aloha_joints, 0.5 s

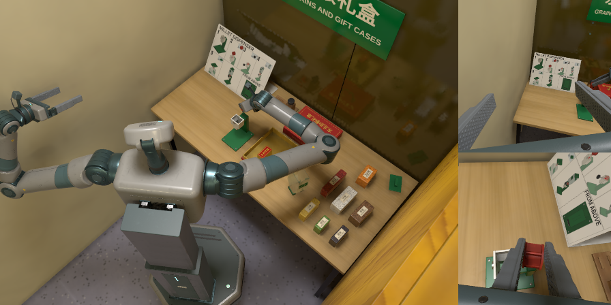R joints 64 59 -71 118 -117 57 22, 635 -224 251, 48 38 -79, 63 -78 0, 30. L joints -18 66 91 135 -62 86 25, 334 437 623, 81 -45 -37, -39 -89 24, 128. Torso joints 851. Base. Camera -546 -375 1848, 49 10 -87, 13 -99 -4
[-0.323, 1.151, 1.593, 2.362, -1.085, 1.503, 0.440, 1.00, 1.109, 1.023, -1.235, 2.068, -2.048, 0.998, 0.386, 0.24, 0.851, 0.000, 0.000, 0.000]

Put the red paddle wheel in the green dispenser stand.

[-0.323, 1.152, 1.592, 2.362, -1.086, 1.503, 0.440, 1.00, 1.085, 1.034, -1.258, 2.103, -1.911, 0.936, 0.121, 0.20, 0.851, 0.000, 0.000, 0.000]
